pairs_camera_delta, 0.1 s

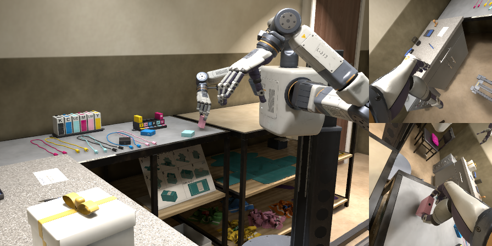R 104 -33 1903, -19 97 16, 27 21 -94, 34, tips 15 12 124, 15 79 125, 7 44 72, -10 40 64, -22 39 58. L 157 -64 936, 0 98 22, 98 -4 19, 96, tips 15 12 123, 21 -106 124, 4 -106 125, -13 -107 122, -28 -104 102. Base. Camera 458, 0 -98 -22

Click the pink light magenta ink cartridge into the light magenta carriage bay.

R: position x=+0 y=+0 z=+0 grip=-3 thumb thumb_x=+0 thumb_y=+2 thumb_z=+0 index index_x=+1 index_y=-2 index_z=+0 middle middle_x=+0 middle_y=+0 middle_z=+0 ring ring_x=+0 ring_y=+0 ring_z=+0 little little_x=+0 little_y=+0 little_z=+0 | L: position x=+0 y=+0 z=+0 | base forward=+0 left=+0 turn_left=+0.0
